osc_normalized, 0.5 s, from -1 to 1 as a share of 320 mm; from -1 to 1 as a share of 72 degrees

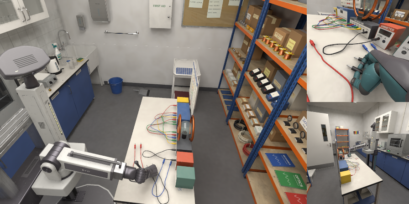R 589 113 -7, -27 38 -89, 85 53 -3, 0, tips 20 36 102, 19 58 101, 6 35 84, -8 31 77, -18 32 68. Base. Camera 661 -631 1152, -4 81 -59, 100 6 1

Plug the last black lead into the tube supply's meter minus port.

[0.000, 0.000, 0.000, 0.000, 0.000, 0.000, 1.00, 0.000, 0.006, -0.002, 0.003, -0.006, -0.003, 0.000, -0.006, -0.017, 0.001, -0.004, -0.015, 0.003, -0.003, -0.019, 0.000, 0.000, 0.000]
